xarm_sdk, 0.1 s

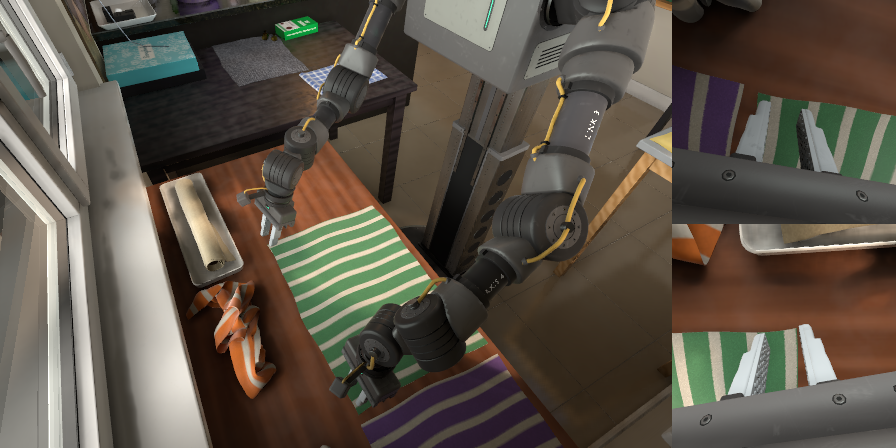R 630 -16 849, 32 0 -95, 14 -99 4, 30. L 639 423 848, 24 -1 -97, -4 -100 0, 27. Camera 783 602 1606, -32 -57 -76, -86 51 -1
right.set_servo_cartesian([630.5, -16.5, 849.3, 177.5, -18.4, 8.8])
right.set_gripper_position(235)
left.set_servo_cartesian([639.4, 422.8, 847.9, 180.0, -13.7, -2.0])
left.set_gripper_position(209)

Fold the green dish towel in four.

right.set_servo_cartesian([626.3, -7.8, 836.2, 178.9, -18.2, 2.8])
left.set_servo_cartesian([642.5, 423.6, 835.6, 180.1, -12.3, -1.8])
